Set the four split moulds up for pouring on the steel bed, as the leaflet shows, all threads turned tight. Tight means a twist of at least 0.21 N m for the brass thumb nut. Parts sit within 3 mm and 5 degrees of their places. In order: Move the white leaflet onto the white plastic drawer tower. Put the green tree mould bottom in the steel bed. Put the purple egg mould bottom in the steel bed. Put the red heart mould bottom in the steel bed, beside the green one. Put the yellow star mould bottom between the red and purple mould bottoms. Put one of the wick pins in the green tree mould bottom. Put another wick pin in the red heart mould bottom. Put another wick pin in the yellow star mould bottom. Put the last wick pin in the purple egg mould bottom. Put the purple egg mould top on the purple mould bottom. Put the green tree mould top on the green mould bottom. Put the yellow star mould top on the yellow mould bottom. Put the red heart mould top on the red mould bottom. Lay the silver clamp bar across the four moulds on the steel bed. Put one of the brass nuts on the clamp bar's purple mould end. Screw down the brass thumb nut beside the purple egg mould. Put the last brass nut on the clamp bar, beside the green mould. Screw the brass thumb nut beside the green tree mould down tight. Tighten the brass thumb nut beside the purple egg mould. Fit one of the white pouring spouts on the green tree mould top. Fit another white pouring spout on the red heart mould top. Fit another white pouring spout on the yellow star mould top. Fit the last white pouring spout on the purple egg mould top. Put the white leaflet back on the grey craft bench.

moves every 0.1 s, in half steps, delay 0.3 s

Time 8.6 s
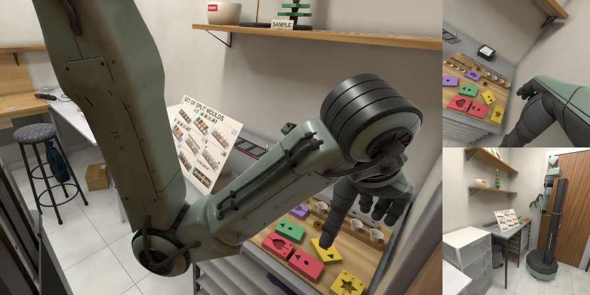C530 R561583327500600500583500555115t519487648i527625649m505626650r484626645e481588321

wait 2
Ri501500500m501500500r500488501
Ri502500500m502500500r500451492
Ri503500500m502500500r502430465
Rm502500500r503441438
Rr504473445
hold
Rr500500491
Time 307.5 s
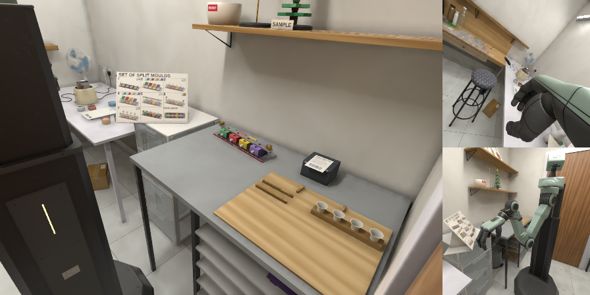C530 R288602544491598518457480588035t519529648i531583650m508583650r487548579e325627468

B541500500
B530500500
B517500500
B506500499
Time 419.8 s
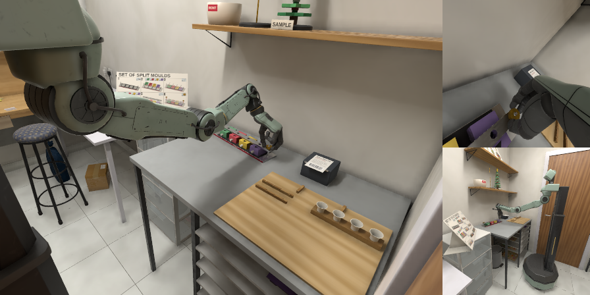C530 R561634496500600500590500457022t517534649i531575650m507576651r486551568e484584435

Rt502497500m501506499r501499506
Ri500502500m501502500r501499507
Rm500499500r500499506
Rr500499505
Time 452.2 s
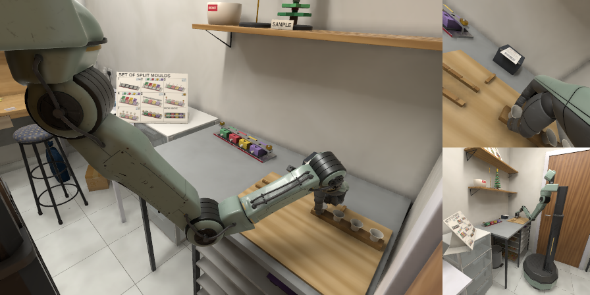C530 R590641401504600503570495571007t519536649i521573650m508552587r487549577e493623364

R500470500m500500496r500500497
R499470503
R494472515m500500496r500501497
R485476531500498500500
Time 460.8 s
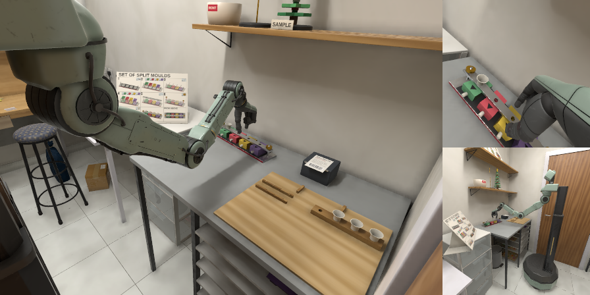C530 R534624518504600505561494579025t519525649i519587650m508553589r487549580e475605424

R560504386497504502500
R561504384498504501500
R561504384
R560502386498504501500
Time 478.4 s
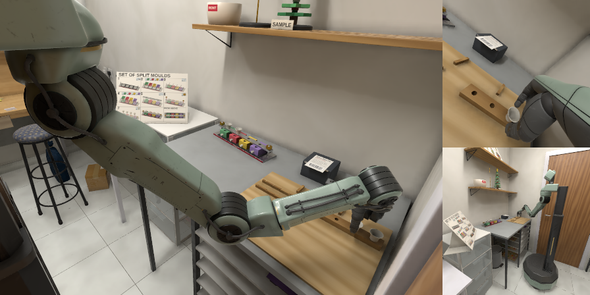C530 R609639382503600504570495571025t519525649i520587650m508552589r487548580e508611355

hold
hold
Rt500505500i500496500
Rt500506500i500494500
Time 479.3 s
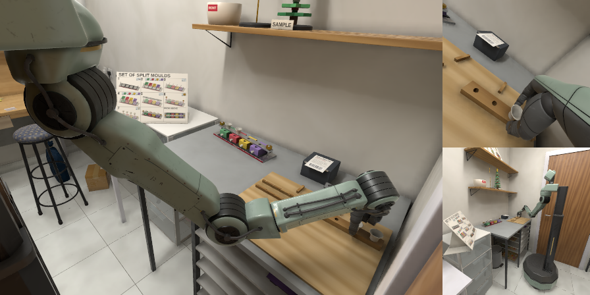C530 R609642382504600504570494571017t519530649i520582650m508552589r487548580e507612355

Rt500506500i500494500
Rt500502499i500498499
Rt501506498i501494498m500500499r500500498
Rt501509497i502492497m500500496r500500496
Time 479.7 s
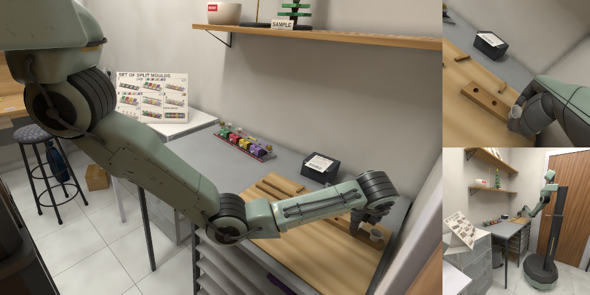C530 R609642382504600504570494571009t519536649i521575651m508552589r487548580e507612355

Ri501492498
R500496500m500500496r500500496
R500492500m500500496r500500497
R500484500m500500496r500500497
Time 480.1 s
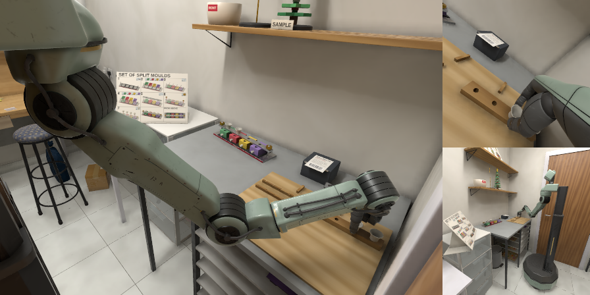C530 R609642382504600504570495571007t520537649i521574650m508553587r487549577e507612355

R500476500m500500496r500500497
R500470500
R500470500m500500496r500501497
R497468506
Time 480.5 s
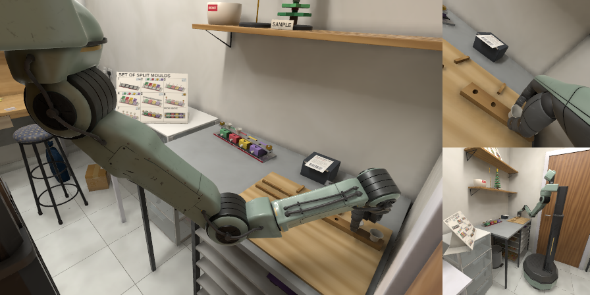C530 R609639382504600504570494571007t520537649i521574650m508553582r487549573e508611355

R492464514m500500497r500501497
R481464536t500508498m500501497r500501498
R466472567498502501500
R454484594r499502499
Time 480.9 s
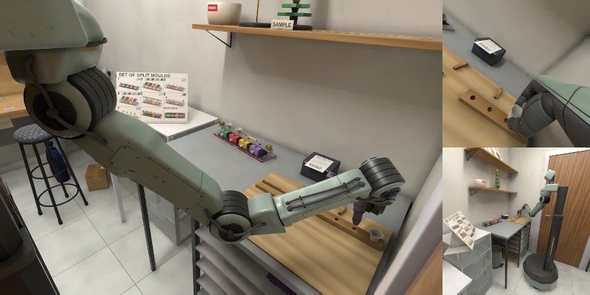C530 R609632383504600504570494571007t520537649i521574650m508553578r487549570e509609356

R447492610500502500500
R444496614500504500500
R442500614
R442500614501502502500
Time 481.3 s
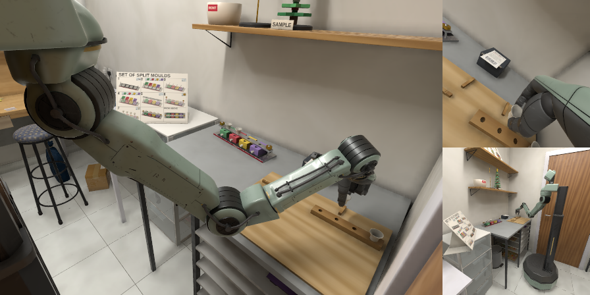C530 R601627399504600503571495571007t519537649i521574650m508554575r486551568e507612362

R442500614501502502500
R443500616
R442500614500502500500
R442498614502504499500
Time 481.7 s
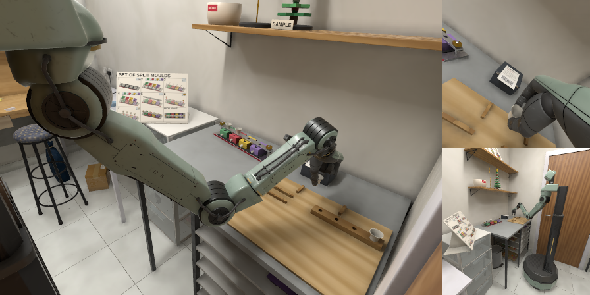C530 R588627424504600503572495569007t519537649i521574650m508554575r486552567e499617375

R442498614
R442498614500502500500
R442500614500502500500
R444500614502502499500
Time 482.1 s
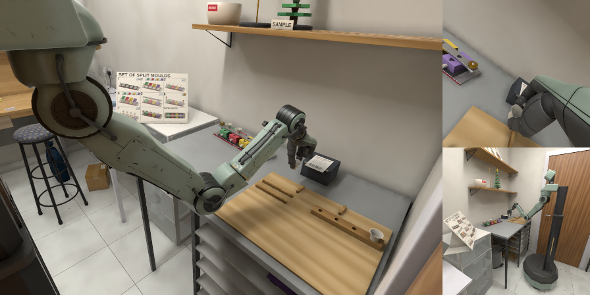C530 R576627450504600503574495567007t519537649i521574650m508554575r486552567e493618387

R444500614502502499500
R442498614500504500500
R442498614
R442500614502502499500
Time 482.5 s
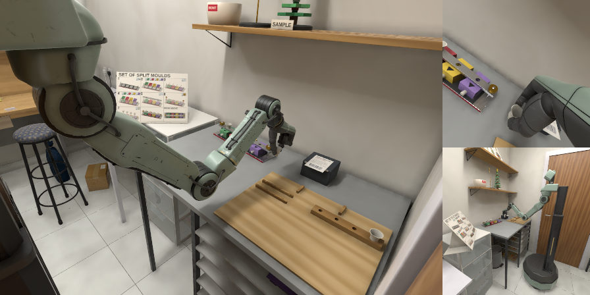C530 R563627475504600503575495566007t519537649i521574650m508554575r486552567e487616400

R442498614502502499500
R447498605502502499500
R453502593502502499500
R463506573502502499500
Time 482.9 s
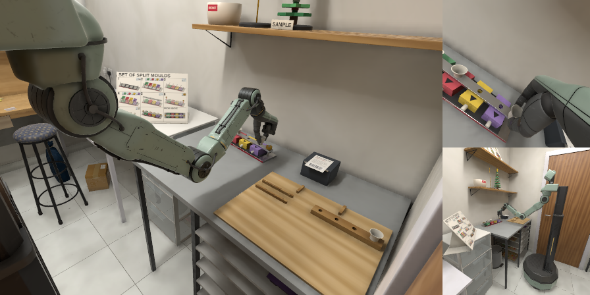C530 R551627500504600503577495564007t519537649i521574650m508554575r486552567e481610413

R475508550
R488510527
R495510512
R499508503
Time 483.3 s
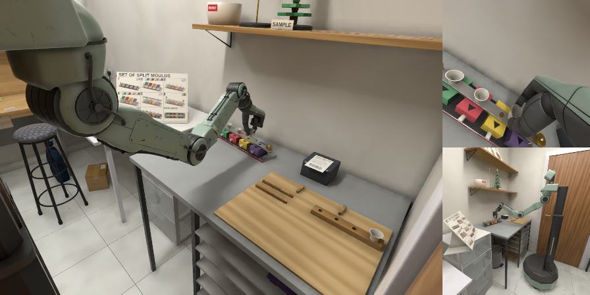C530 R541627519504600503578495563007t519537649i521574650m508554575r486552567e477602425

hold
hold
hold
hold
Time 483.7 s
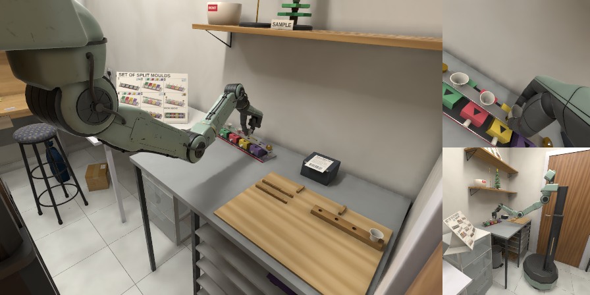C530 R540629522504600503578495563007t519537649i521574650m508554575r486552567e476601427

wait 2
R500502500
R500506500
R500510500
R500510500
R500510500
R500508500
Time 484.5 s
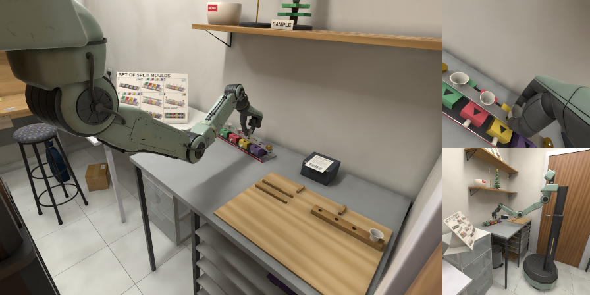C530 R540630522504600503578495563007t519537649i521574650m508554575r486552567e476601427

hold
hold
hold
R500504500
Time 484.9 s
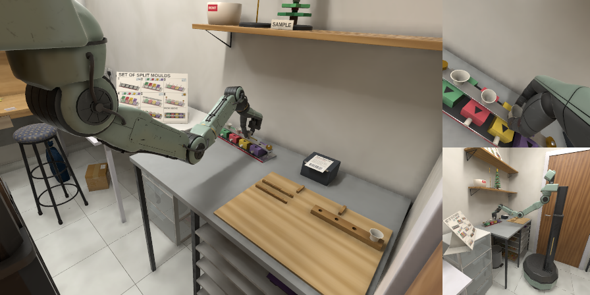C530 R540632522504600503578495563007t519537649i521574650m508554575r486552567e475602426

R500510500
R500510500
R500508500
hold
hold
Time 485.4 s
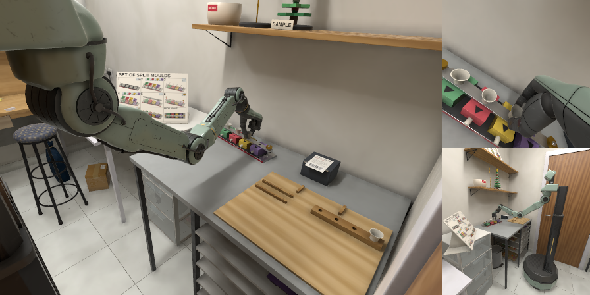C530 R540633522504600503578495563007t519537649i521574650m508554575r486552567e475602426

Rt502507499i501492498
hold
Rt501506499i501494499
Rt500502499i500498499
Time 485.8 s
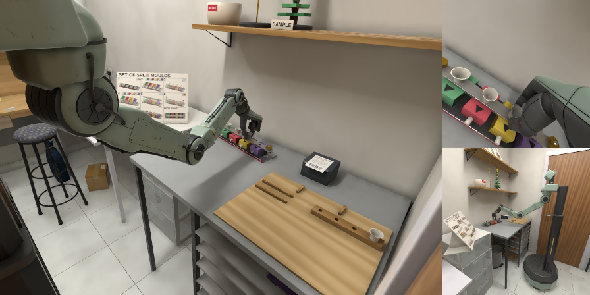C530 R540634522504600503578495563007t519537649i521574650m508554575r486552567e475603426

Rt499500500i500501500
Rt499500500
Rt500499500i500501500
Ri500501500
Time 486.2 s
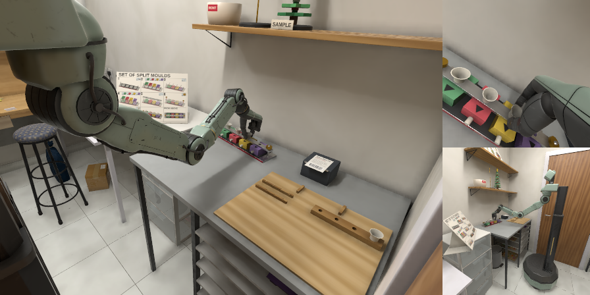C530 R540634522504600503578495563008t520537649i521574650m508554575r486552567e475603426

Rt500497500i499503500
Rt500494500i499507500m500498503r500499503
Rt500491500i499509500m500499505r501497507
Ri499508500m500499510r501497508
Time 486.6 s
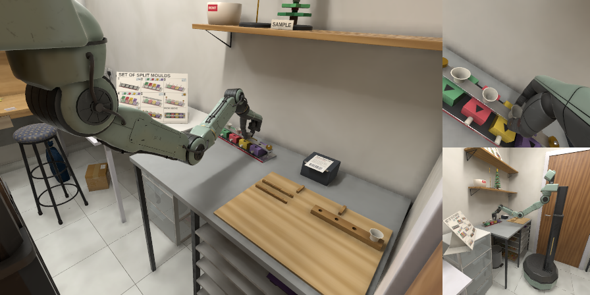C530 R540634522504600503578495563010t519535649i521576650m508554575r486552567e475603426

Rm500500510r500498508
hold
Rr500500503
Rm499500502
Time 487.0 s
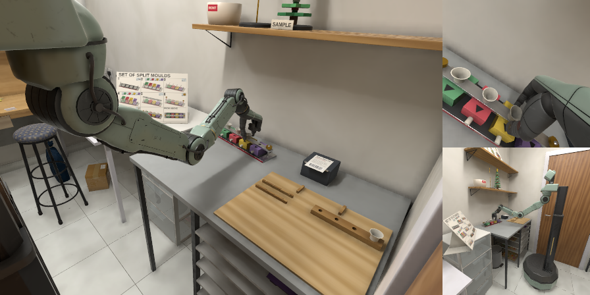C530 R540634522504600503578495563022t519527649i520585650m508552581r487549574e475603426

Rr500500501
Rr500500501
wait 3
R499498498
R501494497
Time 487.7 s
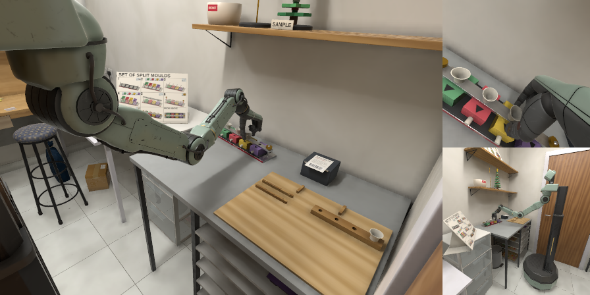C530 R540634522504600503578495563024t519526649i519587650m508552589r486548580e475603426

R503480496500502500500
R506462490500504500500
R519456464500514500500
R534462438500524500500
R545478413500532500500
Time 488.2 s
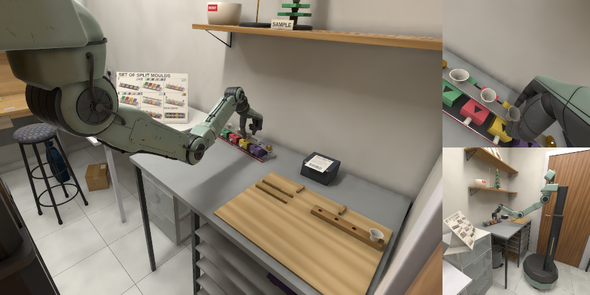C530 R540631521504600504578495562024t519526649i519587650m508552589r486548580e475602426

R554492399498538501500
R557500393498542501500
R557502393498542501500
R557504393497540499500
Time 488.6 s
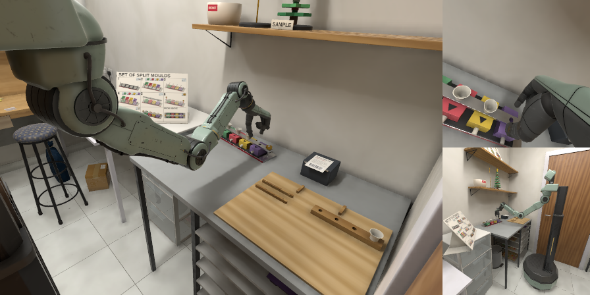C530 R548624506505600503589494545024t519526649i520587650m508552589r486548580e477605422

R557502393497542499500
R557502393498542501500
R557504393498542501500
R557504393498542501500
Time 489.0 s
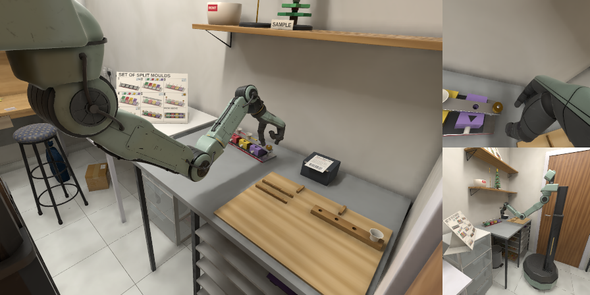C530 R561625483506600502599494516024t519526649i520587650m508552589r486548580e480610415

R557502393497542499500
R557502393497540499500
R557504393498540501500
R557502393498542501500
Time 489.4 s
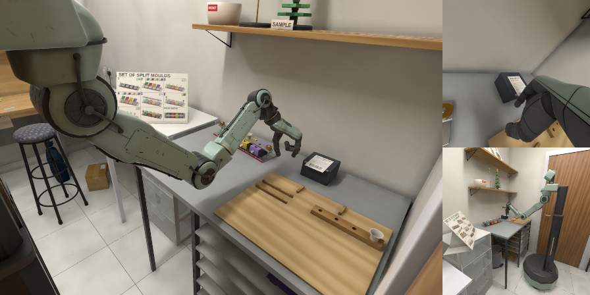C530 R573625459505600500599495485024t519526649i520587650m508552589r486548580e485612408

R557502393497542499500
R557502393497540499500
R557502393498540501500
R557502393500542500500
